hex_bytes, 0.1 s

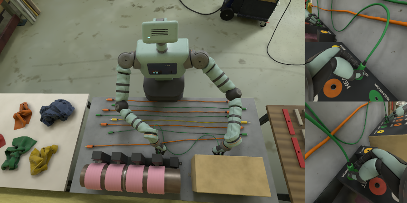R -67 1149 185, -32 83 -45, 95 26 -20, 3, tips 14 28 104, 14 50 106, 5 38 53. L 321 1152 168, 30 85 -44, 94 -34 -1, 3, tips 14 -28 105, 14 -49 105, 5 -38 53. Base. Camera 2059, -8 89 45, 100 9 0

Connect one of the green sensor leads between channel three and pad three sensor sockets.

7EA7F780D7EE7E67ACFFF80D84D7DA80D7B37CD8008008007EA7F58047DE80E7F2FFF80D7A77CD80D84D7CD800800800800800800
